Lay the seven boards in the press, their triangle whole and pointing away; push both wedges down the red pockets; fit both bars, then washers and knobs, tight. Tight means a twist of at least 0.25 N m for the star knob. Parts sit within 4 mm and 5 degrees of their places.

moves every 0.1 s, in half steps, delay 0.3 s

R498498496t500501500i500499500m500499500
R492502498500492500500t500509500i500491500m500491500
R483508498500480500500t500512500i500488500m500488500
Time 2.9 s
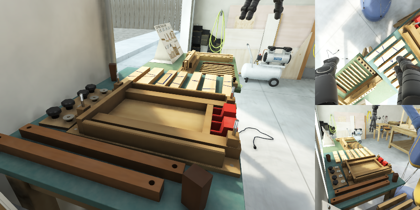C528 R604504447501600500410500456152t500408677i515590678m485590678e712398426

R467516497500464500500t500511499i500489499m500489499
R451524497502446499500t500508499i500490499m500490499e449500503
R436532498502430499500t500507500i500489500m500489500e432498500
R424538498503416501500t500506500i500488500m500488500e421502502
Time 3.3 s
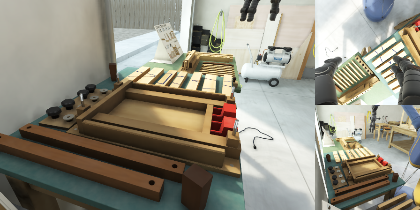C528 R602505447501600499413500450142t500417677i515581679m485581679e710398427

R419544498501408502500t500506500i500488500m500488500e418506499
R418544499501406502500t500507500i500488500m500488500e414506496
R418544499501406502500t500508500i500488500m500488500e412508493
R418542499501406502500t500509500i500488500m500488500e412508488
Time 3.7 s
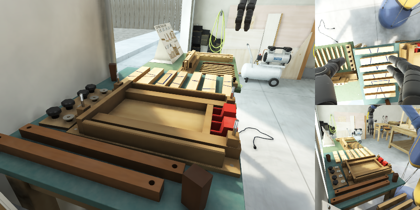C528 R589513447501600500451501413119t500427677i515568678m485568678e695398426

R418544499501408502500t500509500i500488500m500488500e413512486
R418544499502408504500t500509500i500488500m500488500e412514484
R422544499502410504500t500509500i500488500m500488500e423530501
R427542499502416504500t500509500i500490500m500490500e429538507
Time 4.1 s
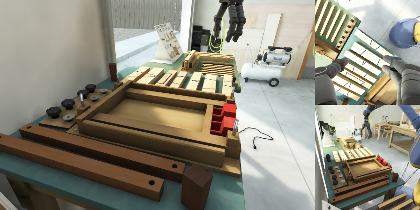C528 R568524447502600500530499405092t500437677i515551678m485551678e674398423

R438540499502430504500t500510500i500495500m500495500e442542511
R452536499501444502500t500512500i500496500m500496500e454544516
R467532497501462502500t500512500i500498500m500498500e466536514
R478526496501478502500t500502500i500497500m500497500
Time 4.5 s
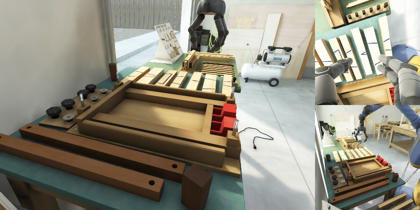C528 R551535447501600500583499444067t500448677i515538678m485538678e655403421

R489518497503488501500t500507498i500492498m500492498
R495510498t500503500i500499500m500499500
R499504498501500502500t500509499i500496499m500496499
Rt500501501i500504501m500504501
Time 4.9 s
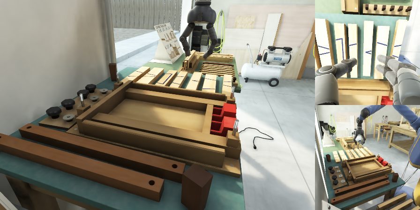C528 R545542447501600500595499467054t500458677i515535678m485535678e647410422

hold
hold
hold
hold
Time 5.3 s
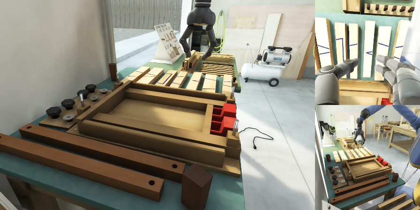C528 R544543447500600501595500468046t500464676i515533678m485533678e647410423

hold
R500496496
hold
hold
R498498496
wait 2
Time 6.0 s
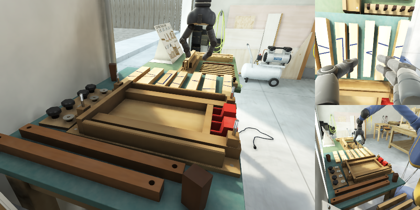C528 R544543447500600501595500468050t500463677i515535678m485535678e647410423

Re494502506
hold
Re492500507
Re491500509
R499498498e491496509
Re491496509
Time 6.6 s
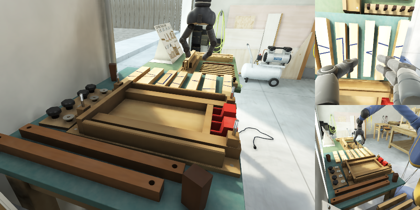C528 R544543447500600501595500468050t500463677i515535678m485535678e647410423

Re490496510
Re491494512
Re491494512
R499500498e489494513
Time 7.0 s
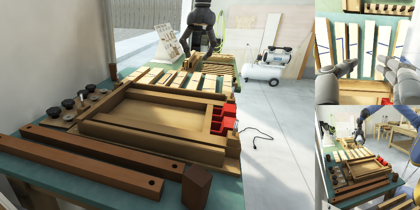C528 R544543447500600501595500468050t500463677i515535678m485535678e646408425

Re488492511
Re488490511
Re487490514
Re487490514
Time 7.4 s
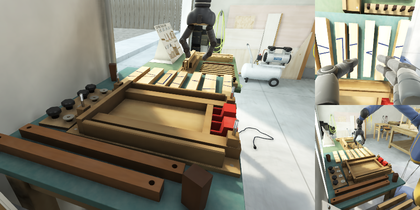C528 R544543447500600501595500468050t500463677i515535678m485535678e644405427

Re487490514
Re487492514
Re486492512
Re488492511
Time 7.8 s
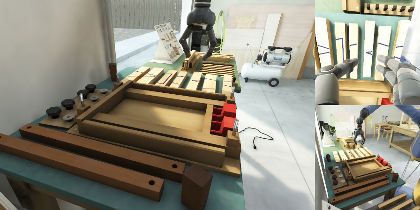C528 R544543447500600501595500468050t500463677i515535678m485535678e642401429

Re488492511
Re488492511
Re488492511
Re488494511
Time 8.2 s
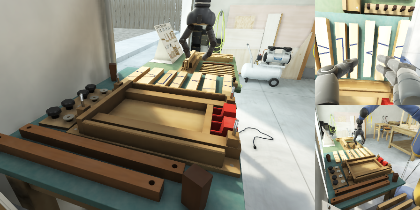C528 R544543447500600500595500468050t500463677i515535678m485535678e640398431

Re487494509
Re487492509
Re487494509
Re487494509
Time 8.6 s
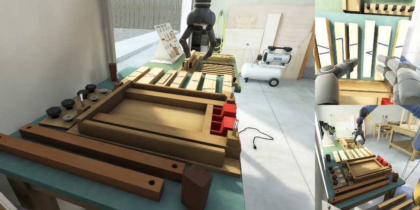C528 R544543447500600500595500468050t500463677i515535678m485535678e638395433

Re487494509
Re487494509
Re486494508
Re486494508
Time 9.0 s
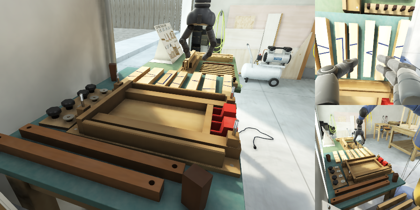C528 R544543447500600500595500468050t500463677i515535678m485535678e636392435

Re486494508
Re485494506
Re487496505
Re489500506
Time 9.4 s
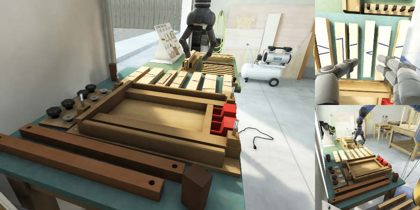C528 R544543447500600500595500468050t500463677i515535678m485535678e634389436

Re491500505
Re490500503
Re492502502
R499496498e493502504
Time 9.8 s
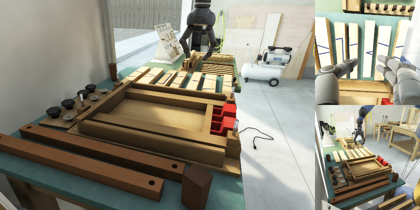C528 R544543447500600500595500468050t500463677i515535678m485535678e632386437

Re495500503
hold
Re494506501
hold
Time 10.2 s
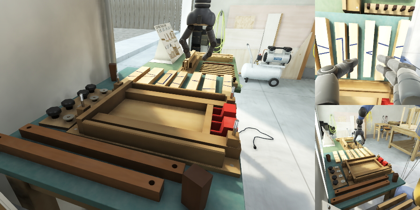C528 R544543447500600500595500468050t500463677i515535678m485535678e631385438

hold
hold
hold
hold
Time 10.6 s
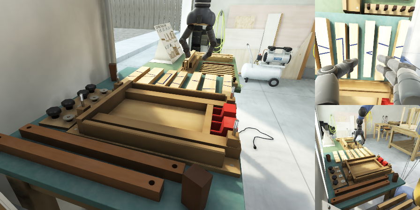C528 R544543447500600501595501468050t500463677i515535678m485535678e630384438

R501496497
R502496499
R505496502 B500501502
R512498505500502500500 B500502504
R515498508 B500502505
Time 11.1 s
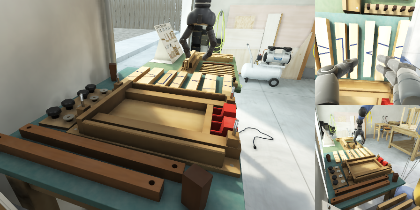C528 R544543447500600501595501468050t500463677i515535678m485535678e630384438

R522498511500504500500 B500503507
R528496514 B500504509
R532496517502504499500 B499505510
R534496520502506499500 B499505511
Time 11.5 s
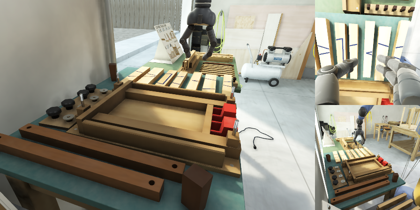C528 R545543447499600500595501468050t500463677i515535678m485535678e630384439

R538498520499506498500 B500506513
R546498525499506498500 B500507515
R547498527500506500500e536498519 B500507516
R552496529500506500500e538496520 B499507517
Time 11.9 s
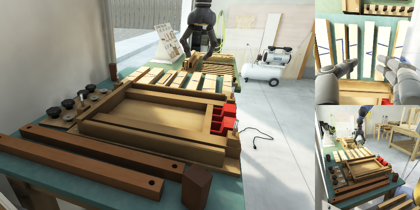C528 R545543447500600501595501468050t500463677i515535678m485535678e630383440

R556496531500506500500e544496522 B499508518
R559496534500508500500 B500508519
R562496535500508500500 B500509520
R564498538500508500500 B499510521
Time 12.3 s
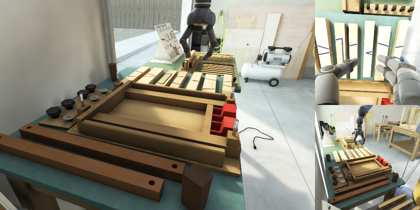C528 R545543447500600500595500468050t500463677i515535678m485535678e628381442

R567498539502510499500 B499510521
R570498537502510499500e551498523 B499510522
R571498539499508498500e553496522 B499510523
R571498539499508498500e556500524 B499510523
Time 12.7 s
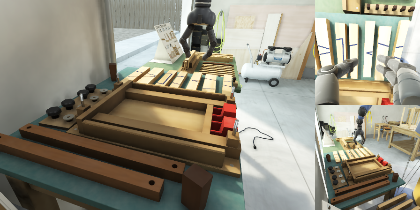C528 R544543447499600500595501468050t500463677i515535678m485535678e627380444

R573496542500510500500e562498526 B499510523
R573496542500510500500 B500511524
R575498541500510500500 B500511524
R573498542502510499500 B499510524
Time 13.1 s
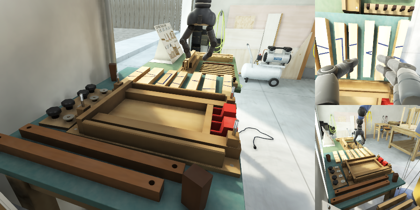C528 R545543447500600501595500468050t500463677i515535678m485535678e624378445

R575496541502510499500 B499510524
R575496541499510498500e570512528 B499511523
R572498541499508498500e573518531 B499511523
R568498538500508500500e573518529 B499510523
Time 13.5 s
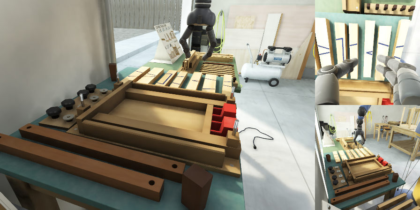C528 R544543447499600501595501468050t500463677i515535678m485535678e623377447

R568498538502510499500e572516527 B499510522
R567498536502510499500e568518525 B500510521
R564496534500508500500e567518523 B500509520
R559498534499508498500e564518522 B499508520
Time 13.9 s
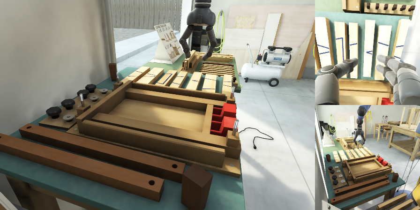C528 R544543447499600500595501468050t500463677i515535678m485535678e624378449

R558498532500508500500e561518520 B499508519
R555496530502506499500e557516517 B500508517
R551496527502506499500e551516515 B500507516
R543498525500506500500e546516514 B499507515
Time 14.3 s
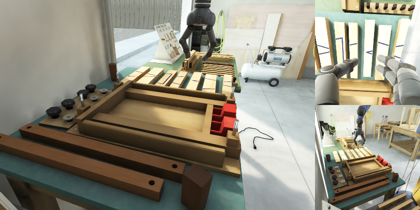C528 R544543447500600500595500467050t500463677i515535678m485535678e626381450

R542498523500506500500e543518513 B499506514
R538496520e541518512 B500505512
R535496518500504500500 B500505511
R528498514 B500504509
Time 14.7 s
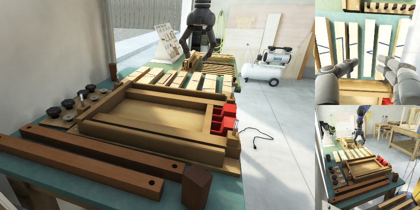C528 R544543447499600500595501468050t500463677i515535678m485535678e627383451

R522496511500504500500 B500503508
R518496508 B500503506
R515496506 B500502504
R508496502 B500501503
